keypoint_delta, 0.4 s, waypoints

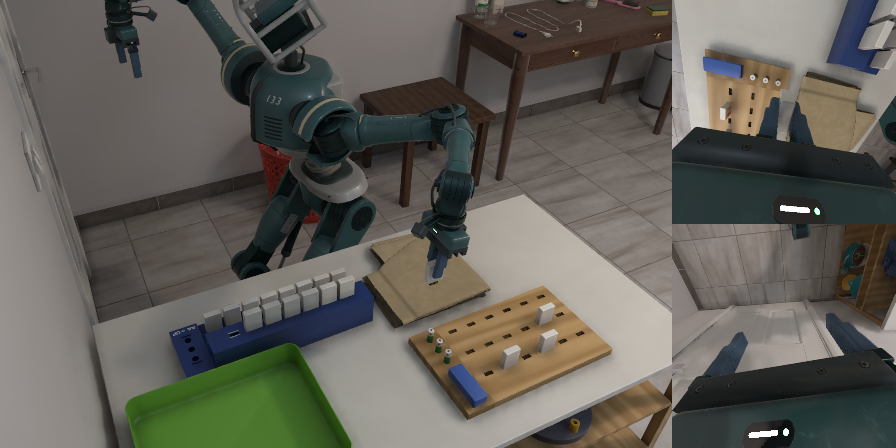R -575 724 1665, 0 100 0, 56 0 -83, 110. L 216 902 1013, -11 99 -5, -44 0 90, 15. Base. Camera 1141, 0 61 79, 100 0 0

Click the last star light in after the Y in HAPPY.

R500500500 L358502454506500486493500513 B500500500
